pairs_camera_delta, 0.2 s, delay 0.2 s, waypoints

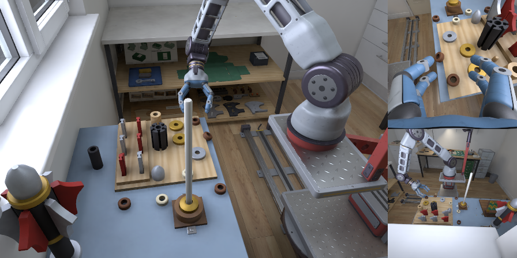R 7 -79 1042, -2 97 -23, -100 -1 2, 70, tips 18 -43 147, 18 43 147, -18 42 147, -18 -42 147. Base. Camera 686, 1 -78 -63

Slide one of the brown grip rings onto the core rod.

position x=+0 y=+27 z=+22 grip=-26 thumb thumb_x=+0 thumb_y=+15 thumb_z=+0 index index_x=+0 index_y=-14 index_z=+0 middle middle_x=+0 middle_y=-14 middle_z=+0 ring ring_x=+0 ring_y=+14 ring_z=+0 | base forward=+0 left=+0 turn_left=+0.0
